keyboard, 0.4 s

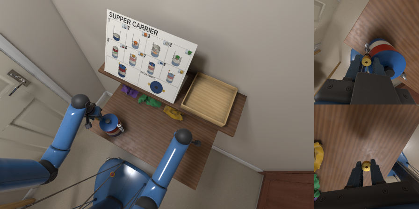R 127 890 135, 0 100 0, 4 0 -100, 23. L -337 857 285, -1 100 0, 100 1 -1, 36. Base. Camera 1037, 2 92 40, 100 -2 0

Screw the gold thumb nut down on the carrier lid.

R> x6 L> q9
